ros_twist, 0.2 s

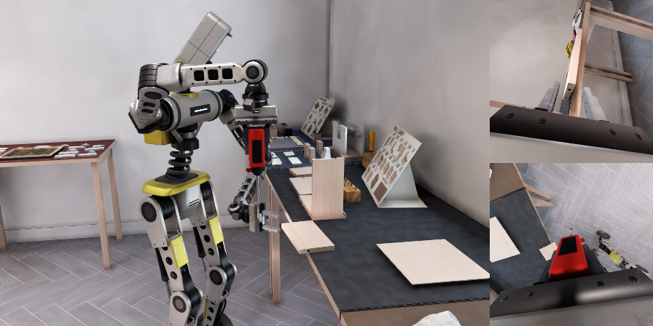R 537 -287 1168, 0 0 -100, -83 -56 0, 42. L 412 36 808, 98 -19 0, 0 0 -100, 44. Base. Camera 1153 -1263 1432, -54 80 -25, 83 55 -3

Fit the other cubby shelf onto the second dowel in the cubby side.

right_twist: {linear: {x: 0.000, y: 0.000, z: 0.000}, angular: {x: 0.00, y: 0.00, z: 0.00}}
right_gripper: {position: 0.032}
left_twist: {linear: {x: 0.001, y: 0.002, z: -0.001}, angular: {x: 0.00, y: -0.02, z: -0.01}}
left_gripper: {position: 0.044}
cmd_vel: {linear: {x: 0.000, y: 0.000}, angular: {z: 0.00}}
